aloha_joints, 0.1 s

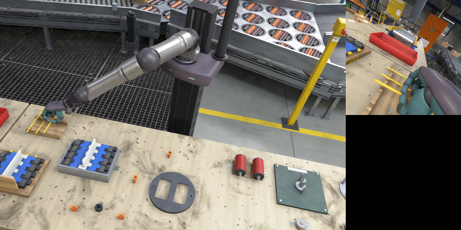R joints 6 81 -44 68 27 0 46, 643 -418 47, 26 -18 -95, 30 -92 25, 0, tips 18 36 106, 20 52 108, 7 44 66, -10 41 60, -21 40 54. Torso joints 817. Base. Camera 1389 470 1163, -68 -25 -68, -44 89 11
[0.113, 1.419, -0.770, 1.195, 0.471, -0.001, 0.809, 0.00, 0.018, 0.036, 0.106, 0.020, 0.052, 0.108, 0.007, 0.044, 0.066, -0.010, 0.041, 0.060, -0.021, 0.040, 0.054, 0.817, 0.000, 0.000, 0.000]

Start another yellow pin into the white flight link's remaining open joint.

[0.058, 1.359, -0.749, 1.333, 0.470, -0.064, 0.808, 0.00, 0.018, 0.038, 0.105, 0.020, 0.049, 0.106, 0.007, 0.044, 0.066, -0.010, 0.041, 0.059, -0.021, 0.040, 0.055, 0.817, 0.000, 0.000, 0.000]
